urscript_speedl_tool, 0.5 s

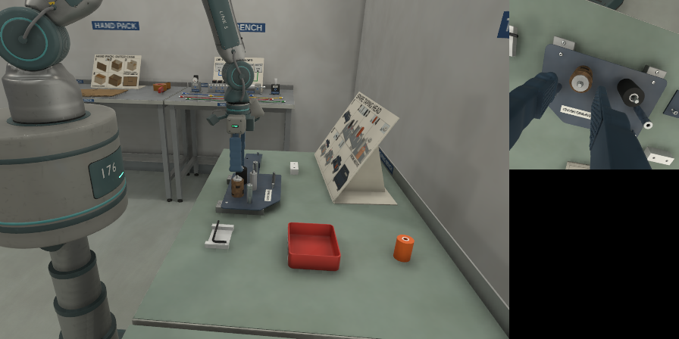R -42 355 912, 1 100 0, 8 0 100, 46. Base. Camera 1324, 1 38 92, 100 -1 0

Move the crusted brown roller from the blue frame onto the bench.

speedl(in_tool([0.002, -0.002, 0.068, 0.00, 0.00, 0.00]), a=5)
rq_move(125)
set_base([0.000, 0.000, 0.000])
